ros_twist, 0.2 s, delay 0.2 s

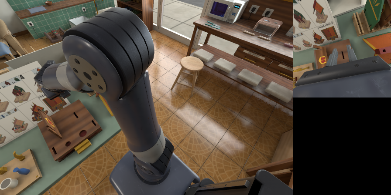R 545 104 218, 57 0 -82, -1 -100 0, 32. Base. Camera -6 101 684, 43 -43 -79, -70 -71 0

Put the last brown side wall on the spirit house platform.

twist: {linear: {x: 0.089, y: -0.211, z: -0.002}, angular: {x: 0.00, y: 0.00, z: 0.00}}
gripper: {position: 0.032}
cmd_vel: {linear: {x: 0.000, y: 0.000}, angular: {z: 0.00}}
